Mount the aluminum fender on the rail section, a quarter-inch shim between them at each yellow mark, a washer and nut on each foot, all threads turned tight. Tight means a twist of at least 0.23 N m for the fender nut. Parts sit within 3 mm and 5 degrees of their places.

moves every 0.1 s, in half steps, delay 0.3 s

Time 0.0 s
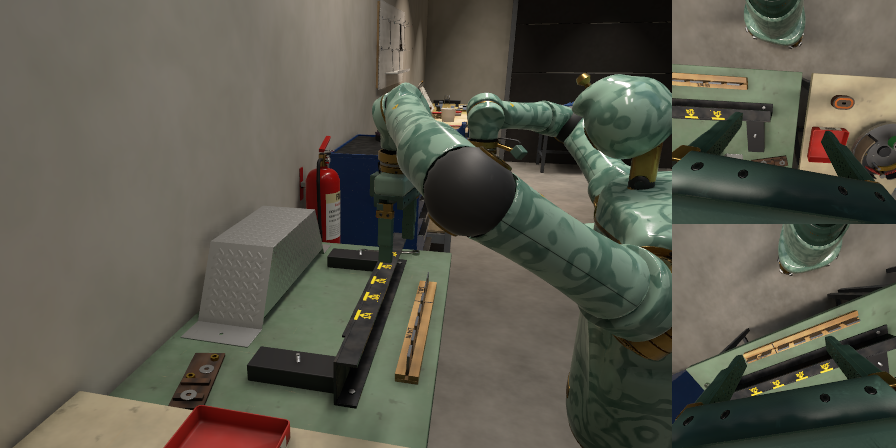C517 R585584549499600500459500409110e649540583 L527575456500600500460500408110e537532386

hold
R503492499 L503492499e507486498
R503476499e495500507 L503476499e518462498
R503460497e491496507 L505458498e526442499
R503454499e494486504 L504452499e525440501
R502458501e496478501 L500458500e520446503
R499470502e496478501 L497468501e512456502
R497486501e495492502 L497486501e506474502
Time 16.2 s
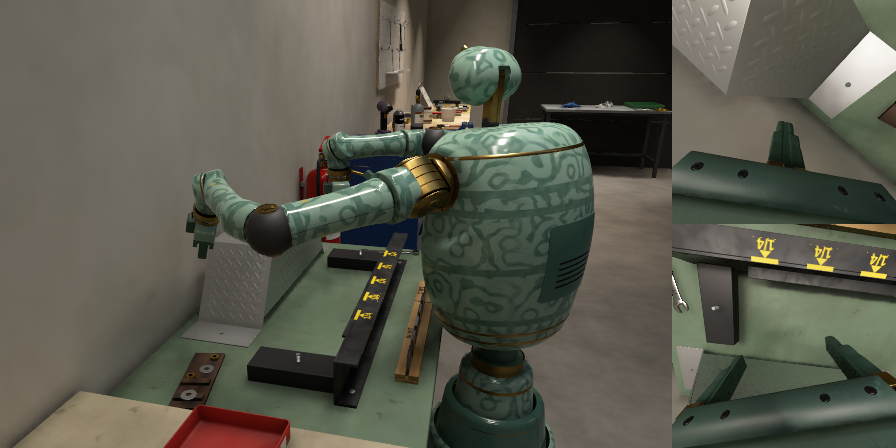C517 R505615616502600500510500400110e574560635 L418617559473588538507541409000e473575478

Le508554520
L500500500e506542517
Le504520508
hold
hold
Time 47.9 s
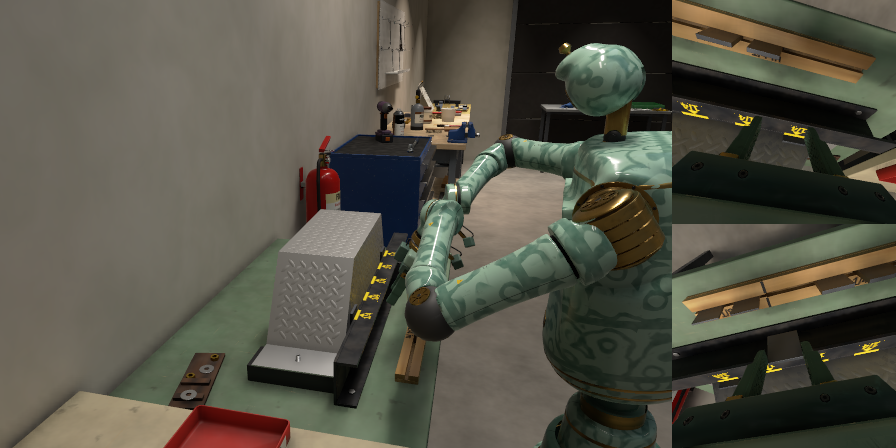C517 R549628582454588511475500403047e625560624 L539632529455589511476499403060e544602458

R464514527 L516548510501502498500
R486510510
L502504501
hold
hold
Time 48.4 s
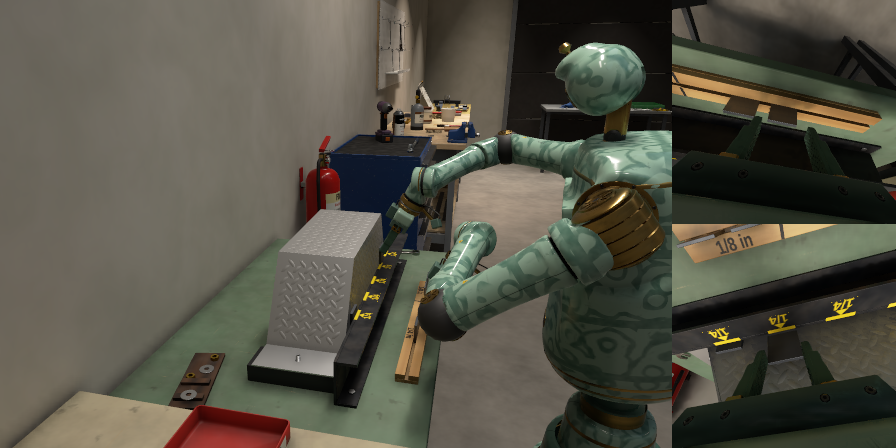C517 R534626596453587511476500403047e622561623 L554647535456589510476499403060e551610464

hold
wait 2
R501500498
hold
R501498498
hold
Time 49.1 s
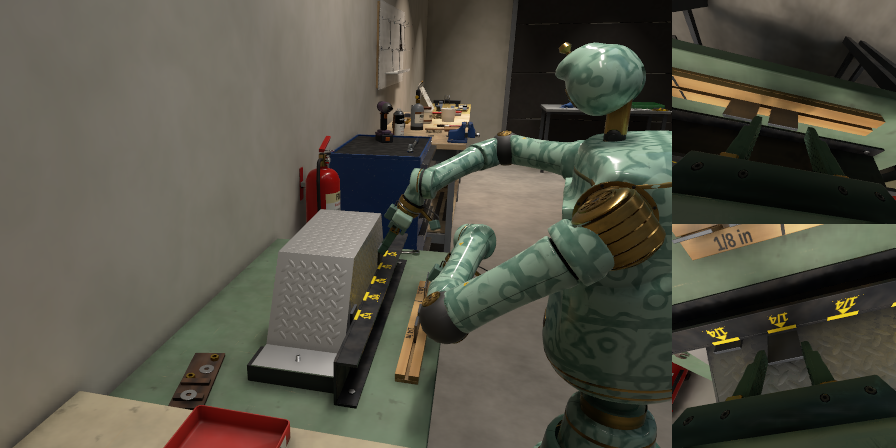C517 R534626596453587512476500403047e622561622 L555647535456589511475499403060e551610464

R500498500 L498500499
R493504502 L494510500502498501500
R486512503499500502500 L489522502
R489518502 L487528502501500503500
R497520501 L489526502501500503500
R501522498 L493516502
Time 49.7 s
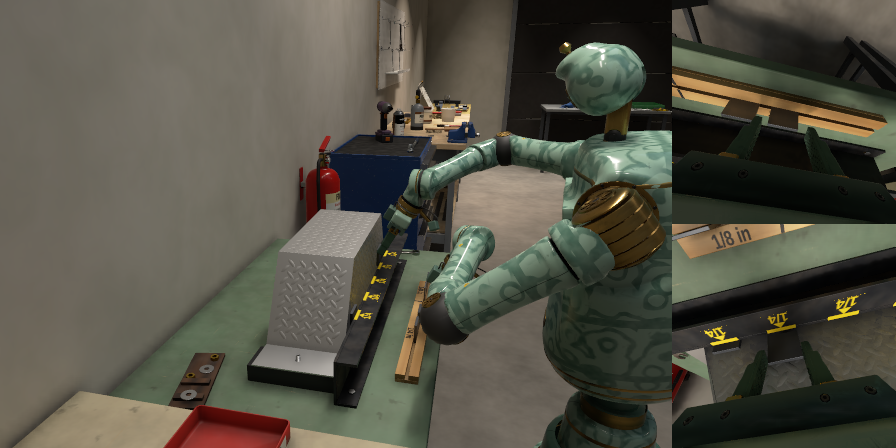C517 R532628596453587511476499403047e621562622 L553649535456589511476500403060e551611463

R501528498501500498500
R503530499
R502528501499500497500
R502518501
hold
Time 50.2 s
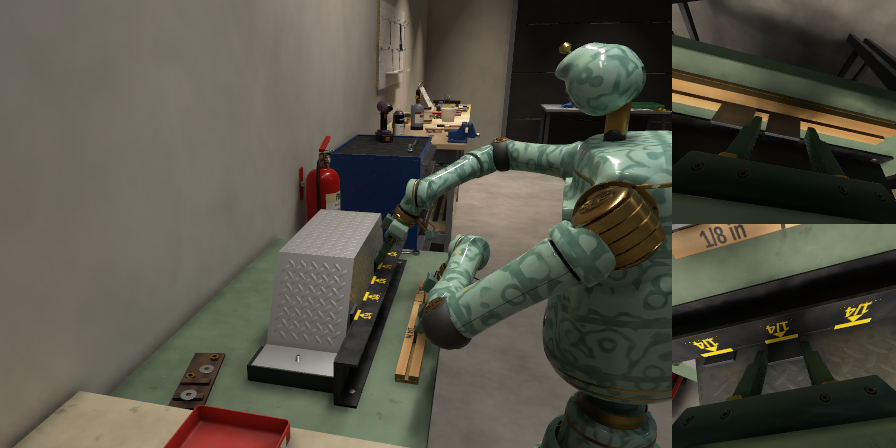C517 R531635596453588512476500403047e619566621 L551653536455588511476500403060e552612462

hold
R501500498500500500513 L501498498500500500460
L501498498500500500460
L500500500500500500460
L502500501500500500490
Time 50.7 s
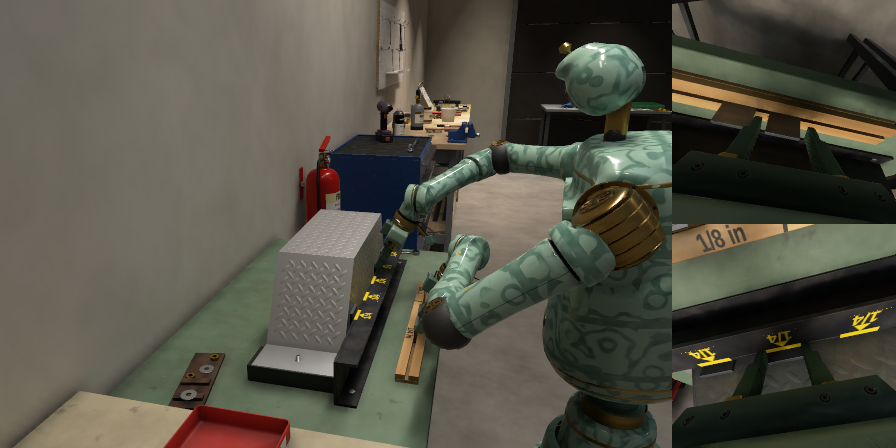C517 R531637596454588511476500403047e619568621 L551653535455588511476500403055e552612462

R506486500 L502486501500500500490
R518460498 L500462500500500500490
R538436506501498498500 L488436504
R566424518500492494500 L465420513501500503500
R575428527499488491500e574456531 L445412522
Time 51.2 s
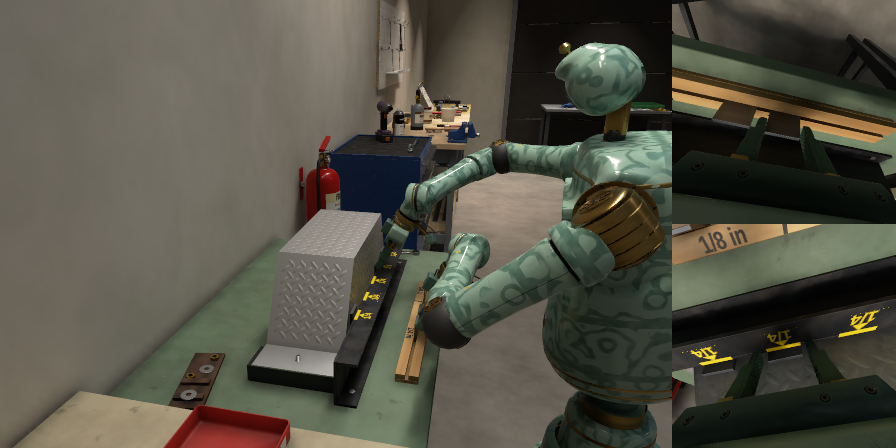C517 R533634596454588511476500403060e621566622 L551649536455589511476500403047e551611463

R567442527499488491500e565462521 L437408526
R544462518500492494500e543476511 L426420528501500503500
R521480508e519492505 L408446530
L409482527501500503500
R500500500501500498500 L429508521
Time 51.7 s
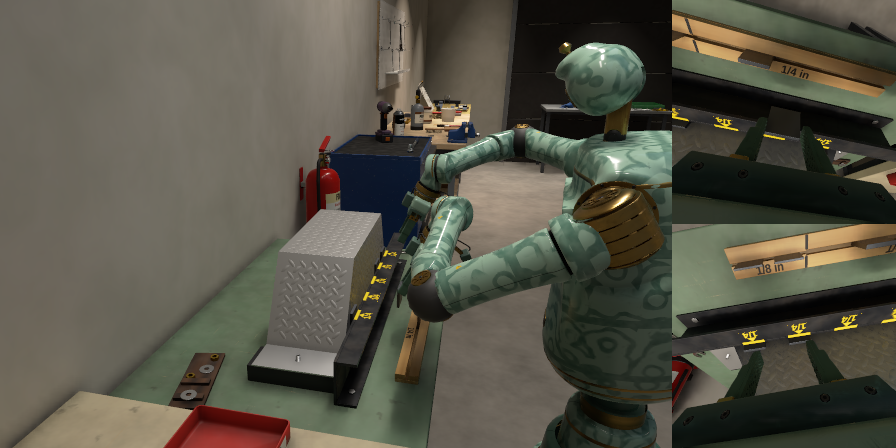C517 R549617601458590508484501401060e637556628 L537627541454588512476500403047e545598468

L459514513
L485508505
L498502499501500503500
hold
hold
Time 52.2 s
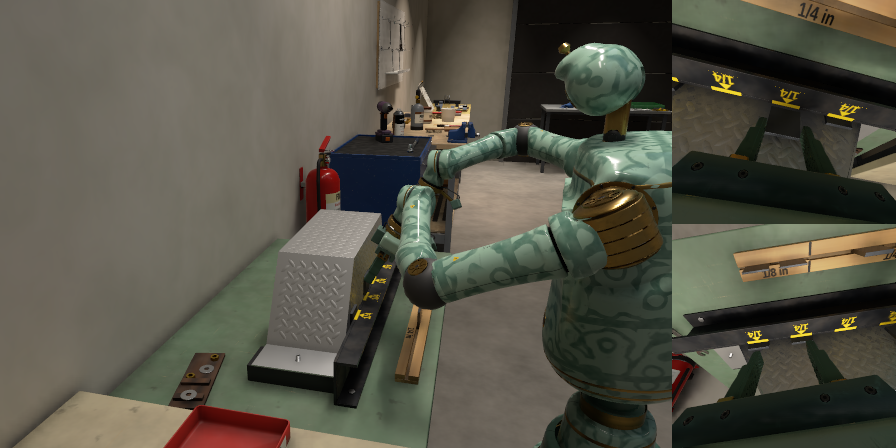C517 R550617602459591508484501401060e637556628 L521627546453588512476500403047e544596470

hold
hold
hold
L503500499
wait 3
L492504504501500498500
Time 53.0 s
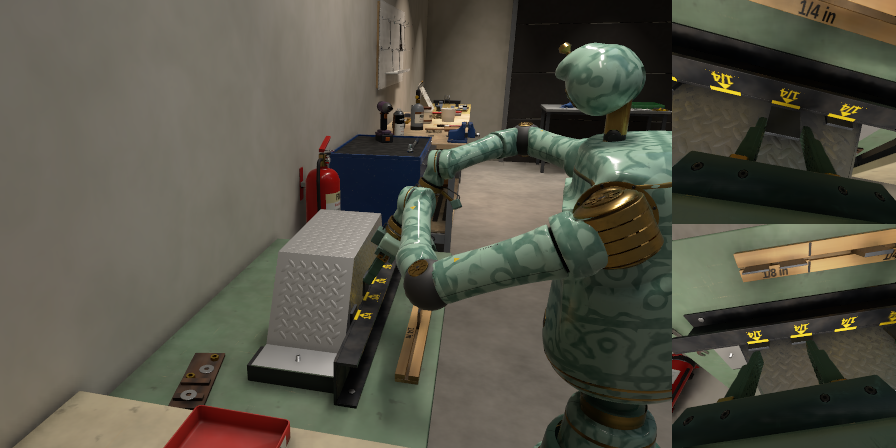C517 R550617602459591508484501401060e637556628 L521627546453587512477501403047e544597470

L483510506499500497500
L486514503499500497500
L496518501
L500524500
L500530500501500498500
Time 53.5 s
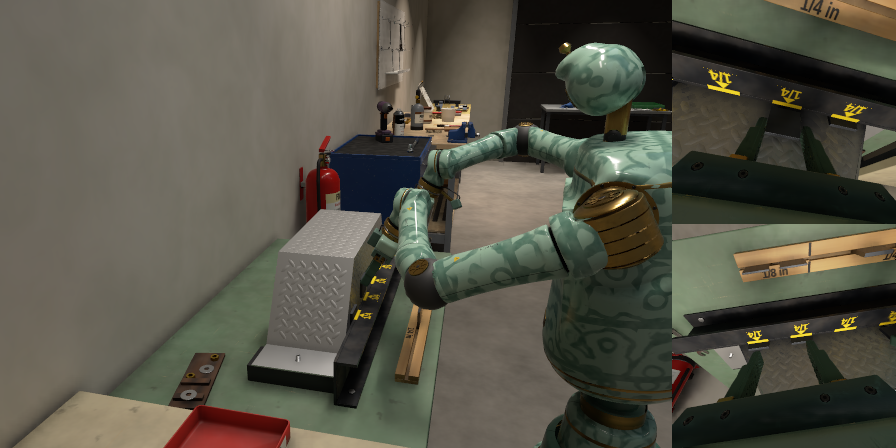C517 R550617602459591508484501401060e637556628 L519629547454588511477500403047e545597471

L500532500
L501528498499500497500
L501518498
hold
hold
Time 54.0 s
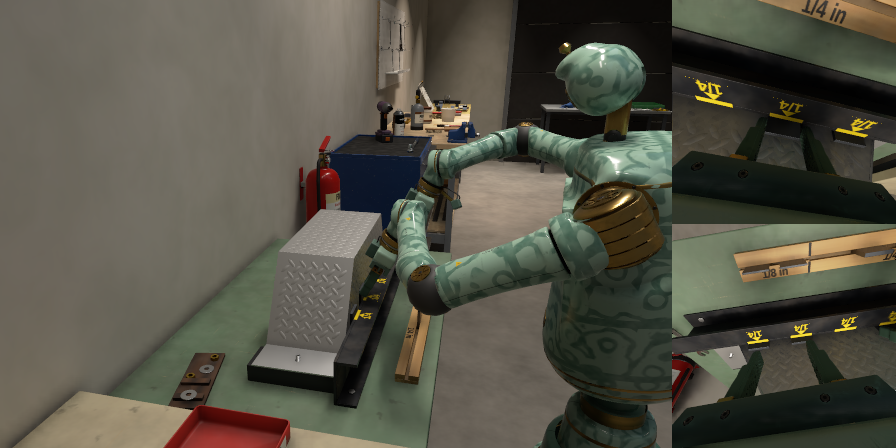C517 R550617602459591508484501401060e637556628 L519637547456589511477501403047e546600470

hold
L500498500500500500513
hold
hold
hold
R505508481500502500500 L507486498
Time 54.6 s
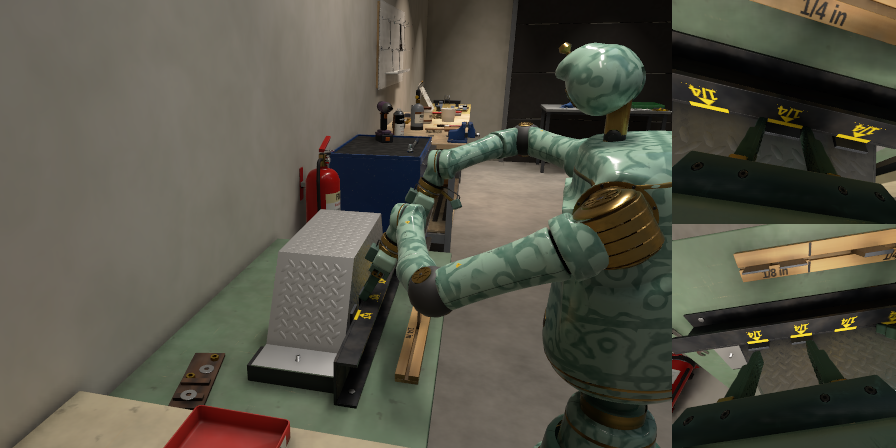C517 R550617602459591508484501401060e637556628 L519638547456589511477500403060e546600470

R514524443499504502500 L515466493
R521538412499504502500 L519452471500504500500
R526544393501504503500 L517448436499508497500e474490444
R529550381501506503500 L509448412496512494500
R529550379499506504500 L499446404494518493500
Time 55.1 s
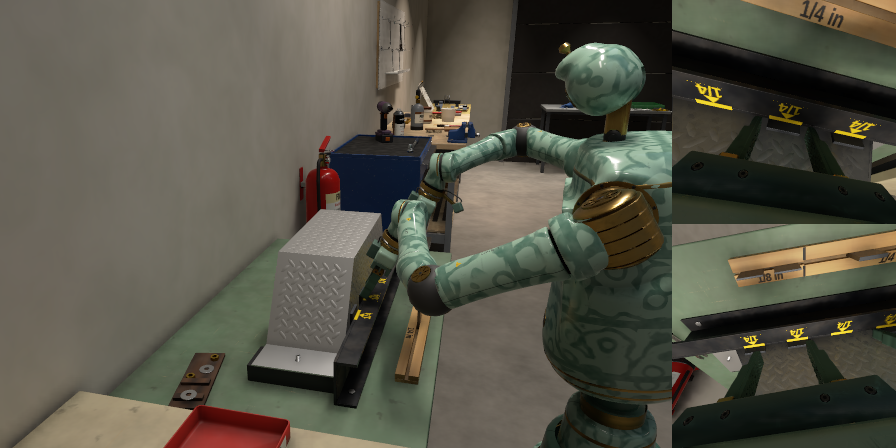C517 R551621594458590508482501402060e633558627 L521634546456589511476500403060e545599468

R530552383499506502500 L493448414494518493500
R526552388499506502500 L492460435493514495500
R518558409499506502500 L494476457495510496500
R503560444 L497490480
R496546477e480530480 L499496496
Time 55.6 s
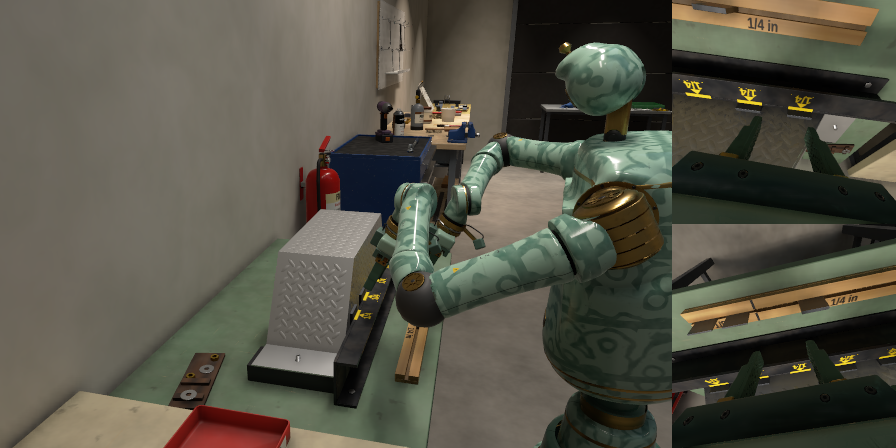C517 R558635563457590511477501403060e612566616 L521620524461591514463499407060e537593448

R498522495e494512493
Re500502500
R500498500499500502500
hold
hold
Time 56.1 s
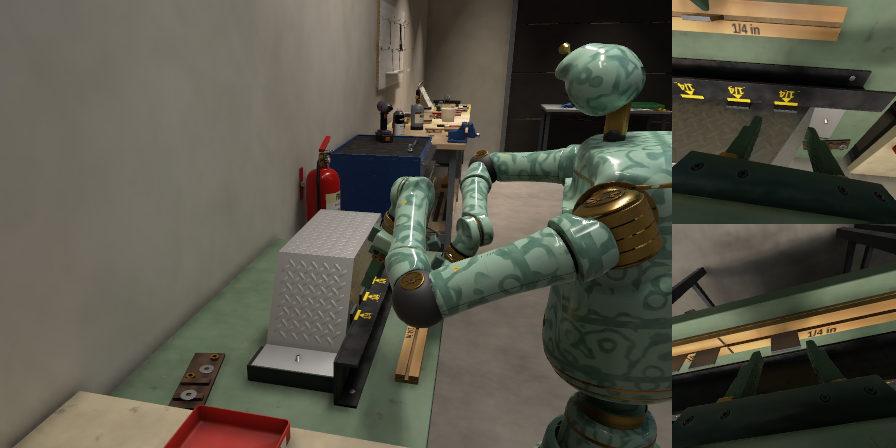C517 R559646552456589512475500403060e605573610 L521618521463592514460498408060e536592446

R496512501
R489524502
R487530502499500502500
R489526502
R493516502
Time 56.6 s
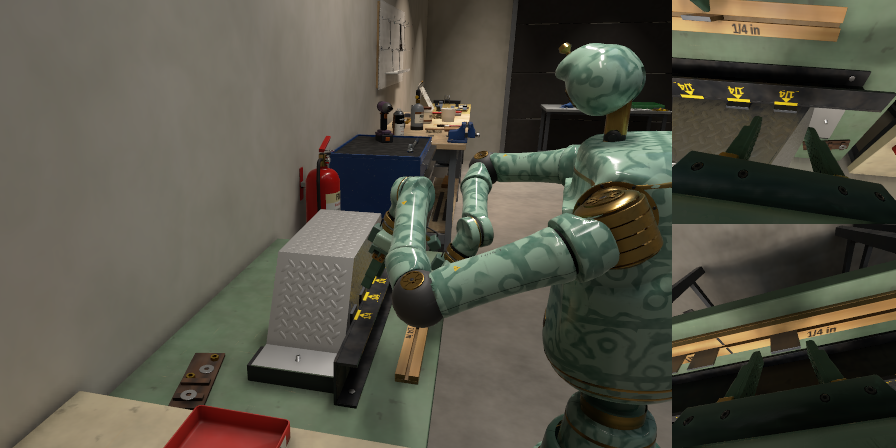C517 R558648552456589511475500403060e605575610 L521618521463592514460498408060e536592446

R498504499499500502500
hold
R502498501
hold
hold
